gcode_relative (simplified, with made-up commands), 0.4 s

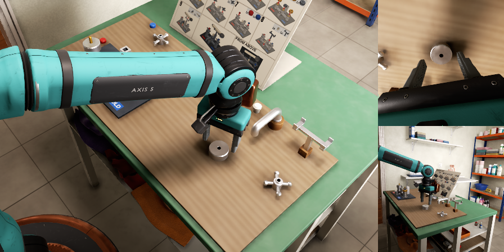R 596 -126 63, 0 0 -100, -40 91 0, 65. Camera 198 -506 790, 39 49 -78, 79 -61 1

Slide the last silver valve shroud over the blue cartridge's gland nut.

G91 G1 X0.0 Y0.4 Z-25.7
